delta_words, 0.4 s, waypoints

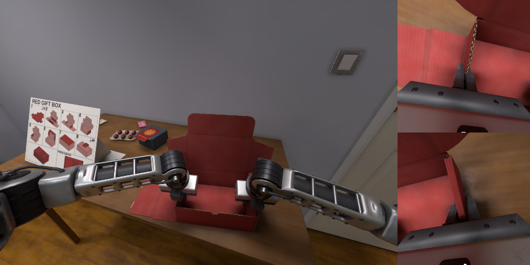R 170 469 303, 6 95 30, 99 -1 -14, 17. L -55 467 329, 4 96 28, 99 0 -14, 3. Base. Head -2 32. Camera 494, 0 53 85, 100 0 0

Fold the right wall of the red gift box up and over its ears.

R down 13 away 2 tipaway 0 close 7 L right 1 down 9 near 2 tipaway 0 close 3 B500500500
